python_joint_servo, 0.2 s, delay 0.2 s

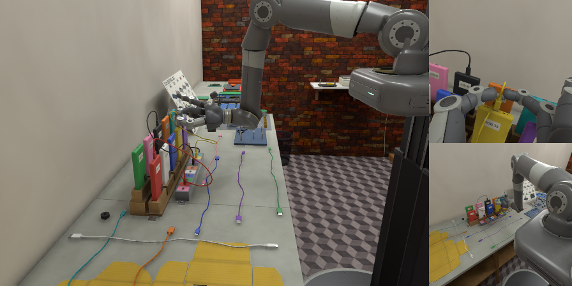R joints 26 74 -11 99 4 -113 129, 719 -255 1004, 100 9 5, 8 -98 19, 11, tips 0 -19 158, 30 125 157, 0 15 160, -30 132 150. Torso joints 911. Base. Camera 580 952 1338, 0 -94 -34, -100 1 -1
arm.servo_j([0.453, 1.287, -0.195, 1.733, 0.075, -1.975, 2.255])
arm.gripper.move(0.011)
arm.move_thumb(0.000, -0.019, 0.158)
arm.move_index(0.030, 0.125, 0.157)
arm.move_middle(0.000, 0.015, 0.160)
arm.move_ring(-0.030, 0.132, 0.150)
torso.move(0.911)
base.move(0.000, 0.000, 0.000)

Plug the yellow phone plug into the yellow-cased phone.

arm.servo_j([0.409, 1.235, -0.225, 1.794, 0.067, -1.877, 2.252])
arm.gripper.move(0.012)
arm.move_thumb(0.000, -0.020, 0.157)
arm.move_middle(0.000, 0.016, 0.160)
arm.move_ring(-0.030, 0.124, 0.157)
base.move(0.000, 0.000, 0.002)
